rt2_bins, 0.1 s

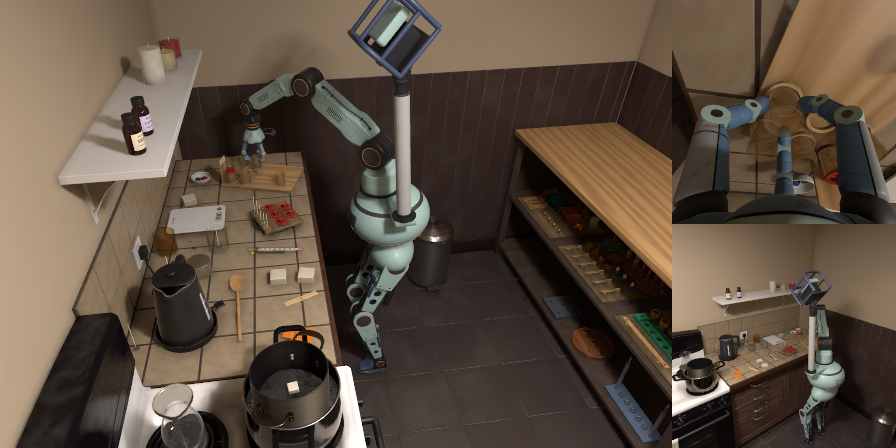R 487 -374 975, 1 -1 -100, 35 94 0, 38, tips 0 -27 146, 23 13 147, -23 14 146. Base. Camera 328 1704 2034, -8 -81 -57, -99 11 -2

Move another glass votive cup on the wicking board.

0 128 128 127 128 128 128 214 128 128 128 128 128 128 128 128 128 128 128 128
